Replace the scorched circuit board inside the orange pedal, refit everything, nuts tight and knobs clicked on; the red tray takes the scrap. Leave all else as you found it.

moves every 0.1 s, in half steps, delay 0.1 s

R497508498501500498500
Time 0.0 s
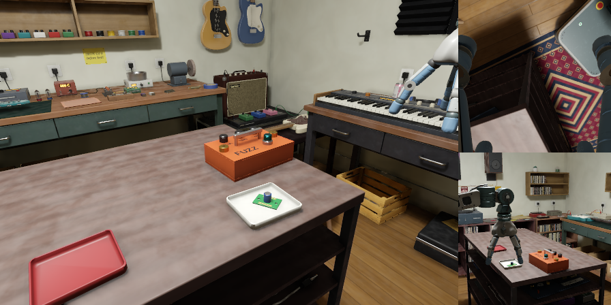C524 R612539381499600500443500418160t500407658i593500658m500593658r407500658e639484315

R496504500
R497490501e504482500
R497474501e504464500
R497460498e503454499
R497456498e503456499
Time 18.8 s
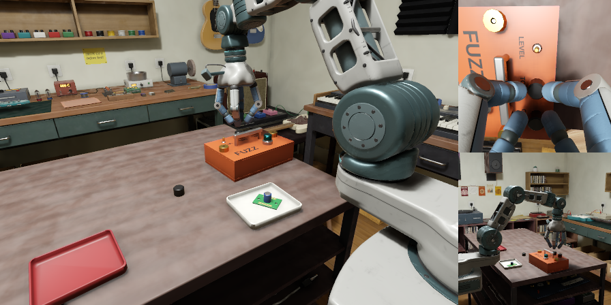C524 R506556436504600494517505598031t500475657i525500657m500525657r475500657e541478380

hold
hold
R498504499
hold
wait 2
R500524500
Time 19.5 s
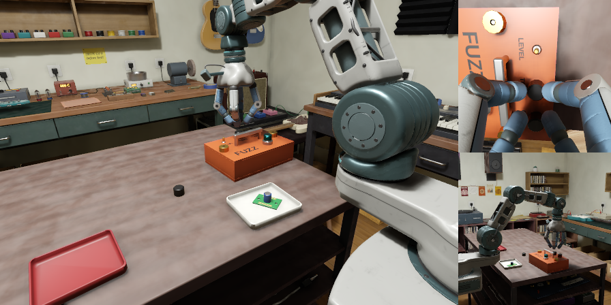C524 R506556436504600495517505598031t500475657i525500657m500525657r475500657e541478379

R500544500
R500550500
R500540500
R500524500
hold
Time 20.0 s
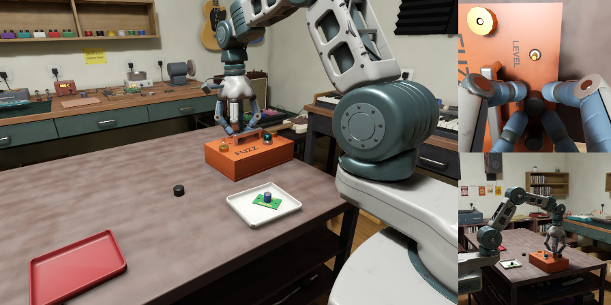C524 R506565436504600494517505598031t500475657i525500657m500525657r475500657e540479381

hold
hold
Rt500505500i495500500m500495500r504500500
hold
Rt500505500i495500500m500495500r504500500
Rt500505500i495500500m500499500r499500500
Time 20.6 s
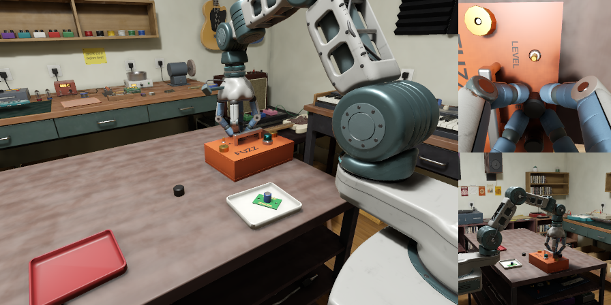C524 R506566436504600495517505598024t500479657i521500658m500522658r478500657e540479381

Rt500501499i499500499m500498499r501500499
Rt500508496i487500494m500486493r513500494
Rt500514492i478500487m500476487r524500488
Rt500515492i478500487m500476487r523500488
Ri479500488
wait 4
R502498501
hold
hold
R503496499
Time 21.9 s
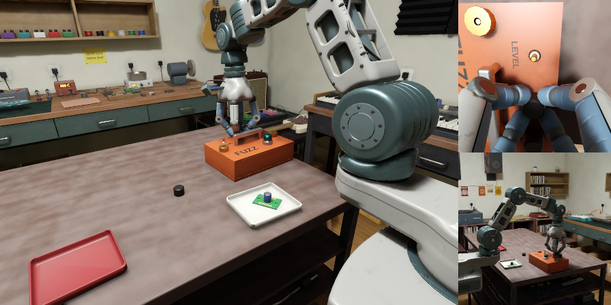C524 R506566436504600495517505599019t500481656i518500657m500519657r479500657e540479381

R503492499i478500487m499476486r524500487
R502486501t500517491i475500485m499473484r527500485
R502482501t500519489i472500482m499470481r530500482
Ri471500481m499469480r531500481
Rm499469480
Rm499469480
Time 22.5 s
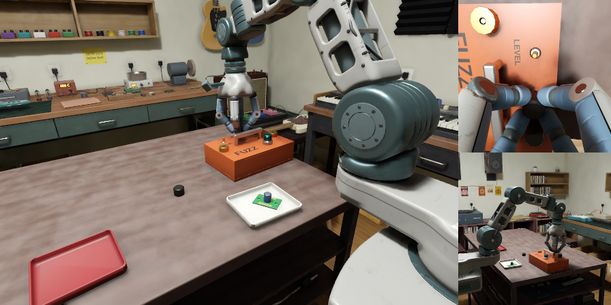C524 R506563436504600495517504599019t500481656i518500656m500519657r479500657e540478381

hold
hold
R494476494t500516492i475500485m499472483r528500484
R484452484t500517491i473500483m499470481r530500482
R453454458m499470481
R424476432502500501500t500518490i472500482m499469480r532500480
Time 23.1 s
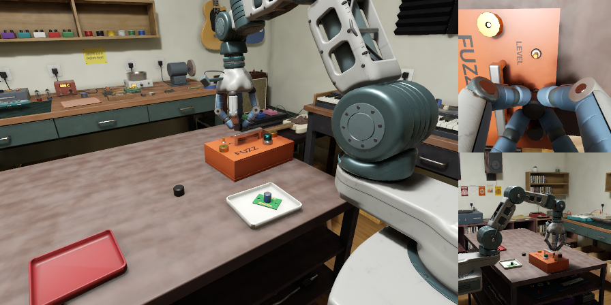C524 R505558435504600495517505598019t500482656i518500656m500519657r479500657e540477379

R407492417m499469480
R405500413502500501500m498469480
R404502415503498502500m498469480r531500481
R404504415m498469480
R407514414501500503500m498469480r532501480
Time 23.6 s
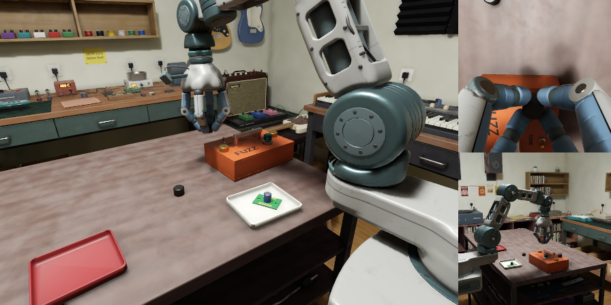C524 R482555415503600497516503599019t500482656i517500656m500519657r479500657e531476367

R412532420501500503500m498468480
R428564437i472501482m498468479
R450590454502500501500i472501482m498468479r531501480
R475592476i472501482m498469479
R491578492501500503500i472501482m498469479
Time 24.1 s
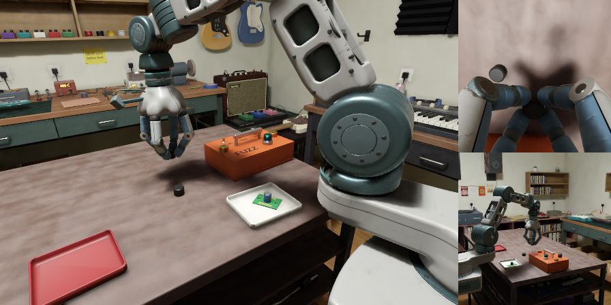C524 R461567396502600498516502599019t500482656i517500656m500519657r479500657e518479361

R500564500i472501482m498469479r532501480
R502550501i472501482m498469480r531501480
R502530501i472501482m498469480r531501480
Ri472501483m498469480
Ri472501483m498469480r532501480
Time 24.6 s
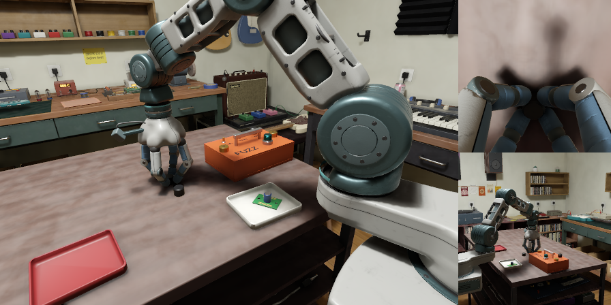C524 R460581395501600498516501599018t500481656i517500656m500519657r479500657e513483362

Ri472501482m497469479r532501480
R500502500t499518490i472501482m497469479r531501480
Rt499518490i472501482m497469479r531501480
Ri472501483m497469480
R498504499t499518490i472501483m497469480r532501480
Ri472501483m497469480r532501480
Ri472501483m497469480r532501480
Ri472501483m497469480r532501480
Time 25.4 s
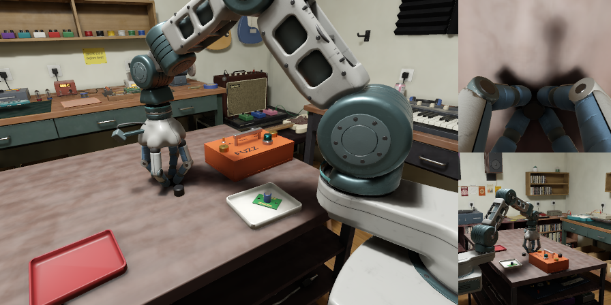C524 R460582395501600498516501599018t500481656i517500656m500519657r479500657e513483363

Rt499518491i472501483m497469480r532501480
Rt499518491i472501483m497468480r532501480
R500502500t500509495i485501492m498483491r517501491
Rt500500499i500500499m500501500r499500500
Rt500498500i502500500m500502500r498500500
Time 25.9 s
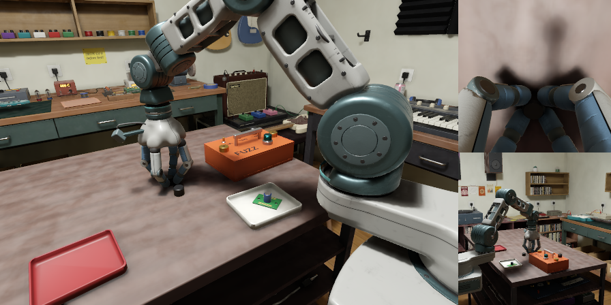C524 R460582395501600498516501599020t500481656i518500657m500520657r479500657e513483362

Rt500497500i503500500m500503500r497500500
hold
Rt500499500
R502500501i502500500m500501500r501500500
Rt500499501i503500500m500502500r500500501
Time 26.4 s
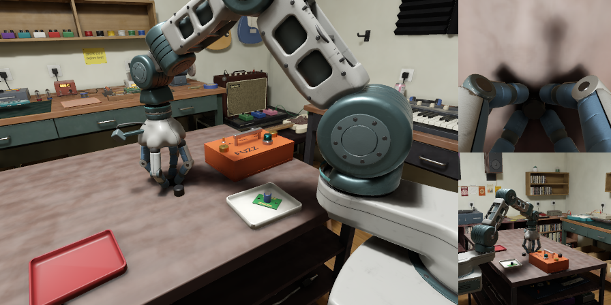C524 R460582395501600498516501599026t500478656i521500657m500523657r476500657e513483362

R500484500t500498501
R500456500i502500501r499500500
R504424505
R515400514
R536400533t500499500i501500500e548476505
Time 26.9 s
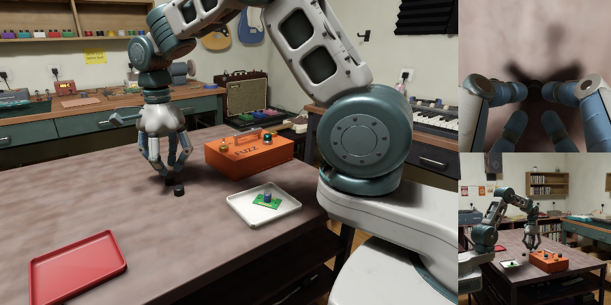C524 R461570396501600499516501599030t500476657i525500657m500525657r475500657e516480361

R563420554498500499500
R586452574497500498500
R595480582
R599498584498500496500
R599502584
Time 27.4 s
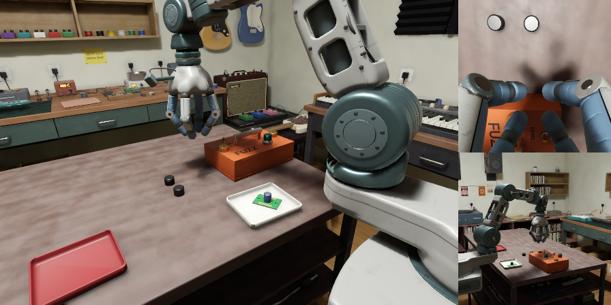C524 R480555412501600497516503599031t500475657i525500657m500525657r475500657e530475365

R598502586497502498500
R598502586
R599502584499500497500
R597504583499500497500
R583504572
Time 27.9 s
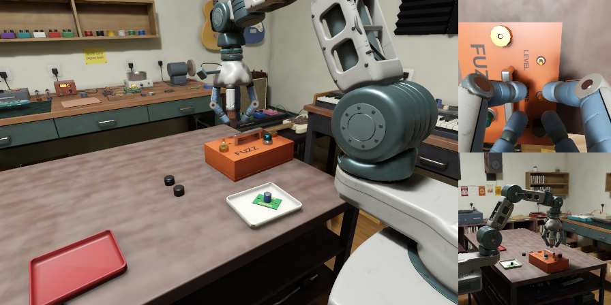C524 R506555434503600495516504599031t500475657i525500657m500525657r475500657e541476377

R562510553498500499500
R536508530
R514506511
hold
hold
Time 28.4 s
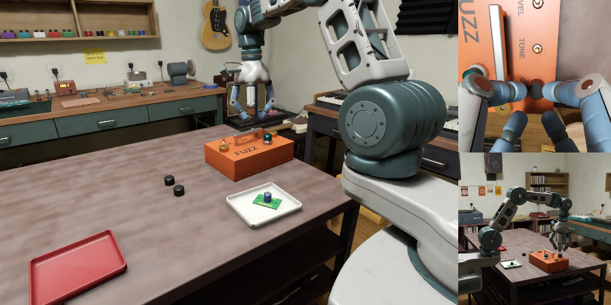C524 R518556444504600494516505599031t500475657i525500657m500525657r475500657e547478384

hold
hold
R500524500
R499544502
R500552500
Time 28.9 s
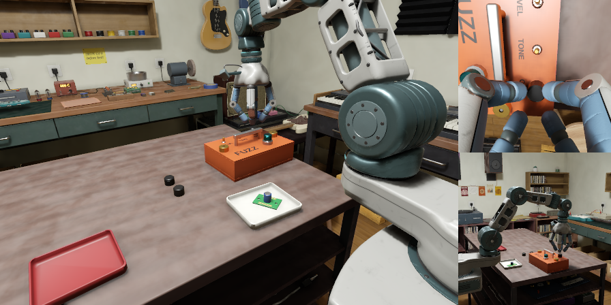C524 R518559444504600494516505599031t500475657i525500657m500525657r475500657e547479384

R500542500
R501524498
R500510500
hold
hold
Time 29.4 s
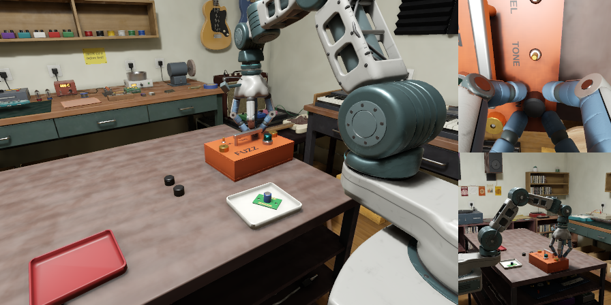C524 R517566444504600494516505599031t500475657i525500657m500525657r475500657e546480386

Rt500504500i495500500m500496500r504500500
hold
Rt500504500i495500500m500496500r504500500
Ri495500500m500496500r504500500
Rt500499500i499500500m500495500r499500500
Rt500505498i493500497m500494497r507500497
Rt500513494i481500490m500482490r519500490
Rt500516492i477500487m500478487r524500487
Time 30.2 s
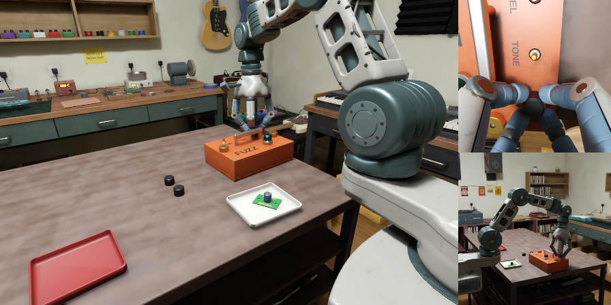C524 R517566444504600494516505599022t500479657i520500658m500520657r479500657e546480386

Rm500479488r522500488
Ri478500487r522500488
Ri477500487m500478488
Rt500515492m500478487r523500487
Ri476500486r524500486
Rt500516492m500477486r525500486
R500498500t500516491i475500485m500476485r525500485
R500494500t500517491i474500485m500475485r526500485
R500490500t500518490i473500483m500474484r528500483
R500486500t500520489i470500481m500471482r530500481
R500484500
hold
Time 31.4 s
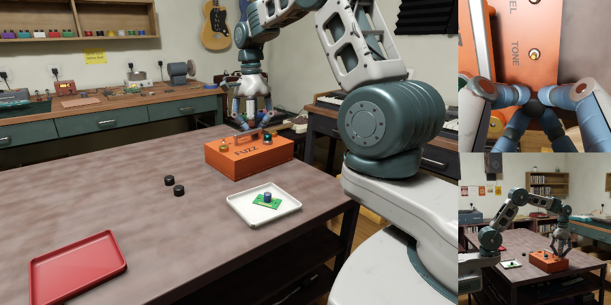C524 R517564444504600494516505599019t500480656i519500657m500518657r480500657e546480386

Rr530499481
hold
hold
R494474494
R482452487
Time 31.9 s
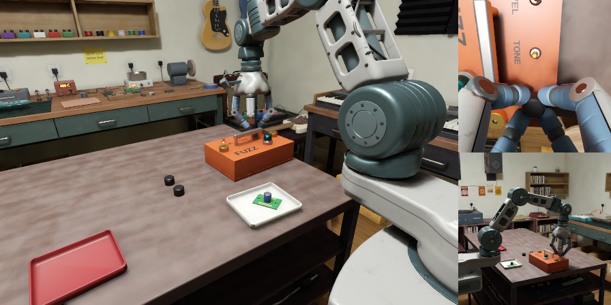C524 R517563444504600494516505599019t500480656i518500657m500518657r480500657e546480385

R449454465
R414478445502500501500
R394494432
R391500429502500501500
R393502430502500501500
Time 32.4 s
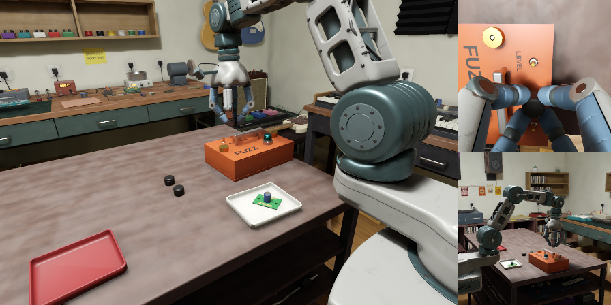C524 R499555432503600496516504599019t500480656i518500657m500518657r480500657e539477378

R393504430503500502500
R396514429
R403532433502500501500
R421564449501500503500
R443590464501500503500
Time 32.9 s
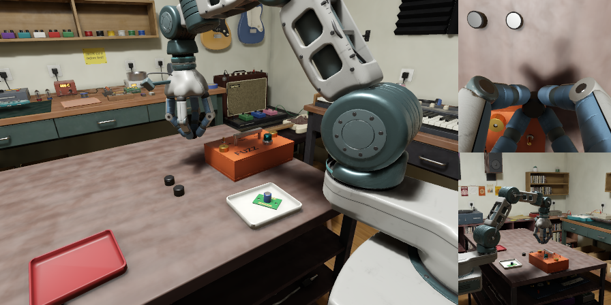C524 R474558416503600498516502599019t500480656i518500657m500518657r480500657e525479370

R470592480
R488580493502500501500
R500564500i471499481m499471481r530499481
R502550501i471499481m499471481r530499481
R502530501i471499481m499471481r530499481
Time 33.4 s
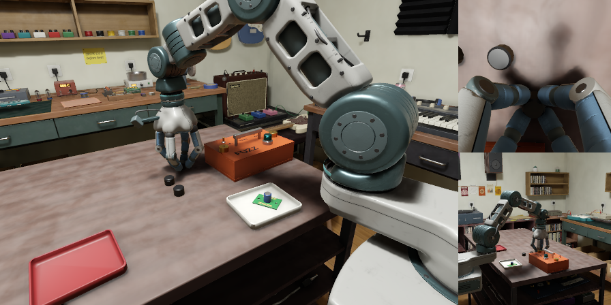C524 R466580410502600498516501599019t500480656i518500657m500518656r480500657e516485370

Ri471499481m499471481r530499480
Rt500519490i471499481m499471481r530499481
R502504501i471499481m499471481r530499481
Ri471498481m499471481r530498481
Rt500510495i484499492m499485492r516499492
Rt500501500i499500500m500501500r499500500
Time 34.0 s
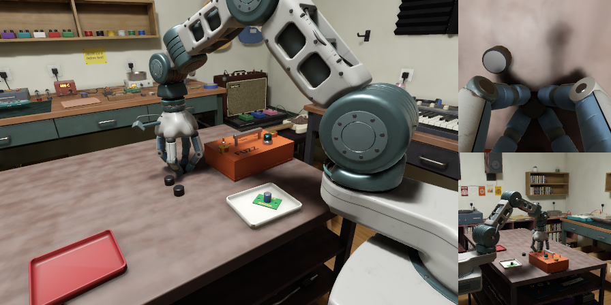C524 R466582410502600499516501599019t500480656i519500657m500518656r480500656e516486371

R502502501t500498500i502500500m500502500r498500500
Rt500497500i502500500m500502500r497500500
hold
Rr499500500
hold
R500500500t500501500
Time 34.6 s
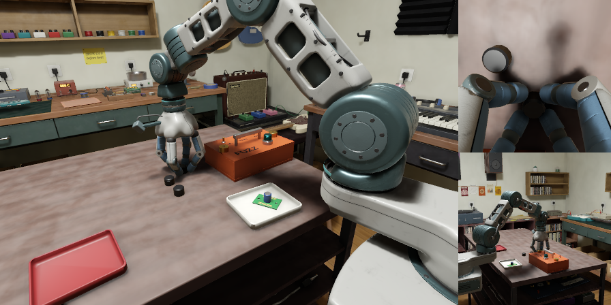C524 R466582411502600498516501599026t500477657i521500657m500521657r477500657e516486371

R500484500
R500456500t500499500i503500500m500502500
R506424501t500499500
R520398505m500502500r499500500
R548400510502500501500m500502500
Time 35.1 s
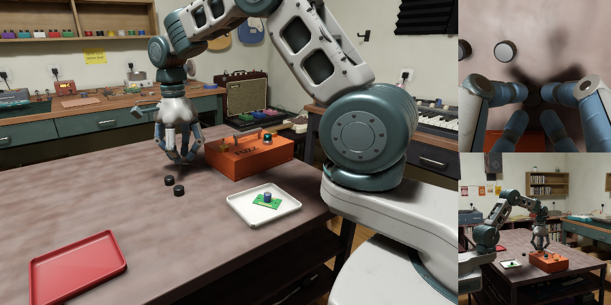C524 R466573411501600499516501599027t500476657i523500657m500523657r477500657e518483369

R583420517t500499501i501500500r499500501e577456488
R610452523502500501500m500501501r499500501
R624480527502500501500
R626496526503500502500
R627502524503500502500
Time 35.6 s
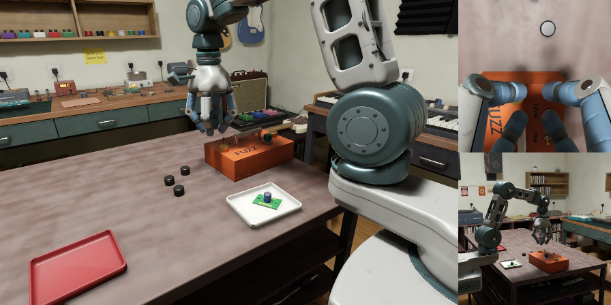C524 R491555416499600501516499599030t500475658i525500657m500525658r475500658e538472365

R628502527
R626502526502500501500
R608504522
R581508516502500501500
R545508510
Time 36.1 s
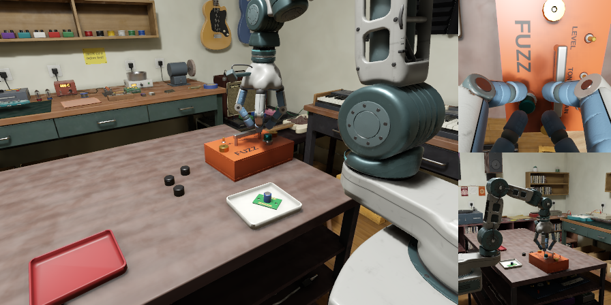C524 R522555422497600504516497599030t500475658i525500657m500525658r475500658e557468361

R519506504
hold
hold
hold
R498520499
R500536500
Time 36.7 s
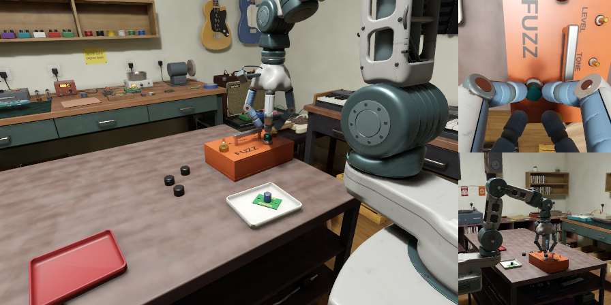C524 R526556423497600504516496599030t500475658i525500657m500525658r475500658e560467360

R500540500
R500534500
R500520500
R500508500
hold
